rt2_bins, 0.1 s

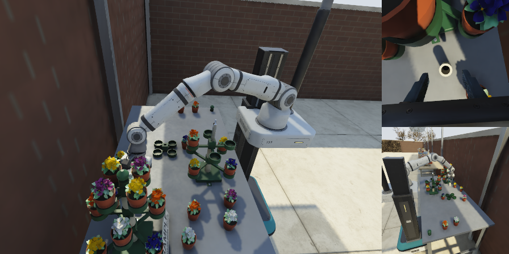R 362 -668 851, 25 -5 -97, -17 -99 0, 60. Base. Camera 914 -534 1506, -83 10 -55, 8 99 7

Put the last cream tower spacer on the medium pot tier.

0 129 127 124 128 128 128 115 128 128 128
